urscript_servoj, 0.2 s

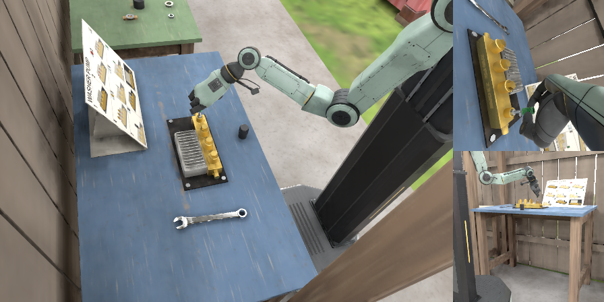R joints 42 9 96 32 -70 -84, 568 -302 957, 28 -38 -88, 85 52 5, 3, tips 23 39 128, 24 69 130, 8 54 75, -14 52 68. Torso joints 793. Base. Camera 806 488 1817, -26 -54 -80, -95 30 11
servoj([0.7310, 0.1582, 1.6743, 0.5639, -1.2162, -1.4643])
rq_move(249)
set_thumb([0.023, 0.039, 0.128])
set_index([0.024, 0.069, 0.130])
set_middle([0.008, 0.054, 0.075])
set_ring([-0.014, 0.052, 0.068])
set_torso([0.793])
set_base([0.000, 0.000, 0.0000])

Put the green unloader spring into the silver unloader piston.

servoj([0.7314, 0.1556, 1.6574, 0.5681, -1.2003, -1.4757])
rq_move(255)
set_thumb([0.024, 0.045, 0.125])
set_index([0.025, 0.064, 0.128])
set_base([0.000, 0.000, -0.0005])
